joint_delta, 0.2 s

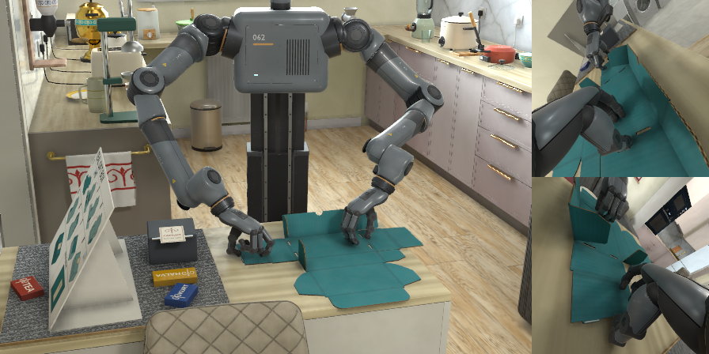R joints 54 48 -97 71 -25 14 82, 577 -106 882, 16 4 -99, 39 91 10, 28, tips 15 15 107, 27 77 109, 6 44 75, -13 40 67. L joints 12 51 -38 104 67 -49 -40, 491 189 900, 6 3 -100, -37 93 0, 35, tips 17 -21 124, 26 -72 125, 6 -73 124, -15 -73 121. Torso joints 825. Base. Camera 2188 -127 1686, -94 4 -34, 4 100 0

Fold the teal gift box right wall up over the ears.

R490491509490504505491501t505500501i500500500m500500500r500500500 L505491490482495500496505t499501500i501490501m500501500r500500500 T499 B500500500
